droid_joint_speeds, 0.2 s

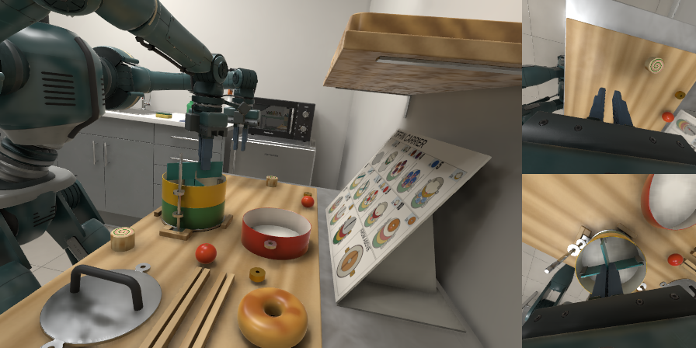R joints 115 9 -111 93 -66 73 31, 423 17 963, 0 0 -100, 71 -71 0, 2. L joints 100 64 -94 108 96 -92 -46, 434 302 963, 1 0 -100, 100 0 1, 14. Torso joints 353. Base. Camera 650 -600 1127, -14 96 -26, 98 18 11

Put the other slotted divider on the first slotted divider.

[-0.06, -0.01, -0.04, 0.02, -0.06, -0.06, 0.03, 1.00, 0.00, 0.00, 0.00, 0.00, 0.00, 0.00, 0.00, 0.87, 0.000, 0.000, 0.000, 0.00]
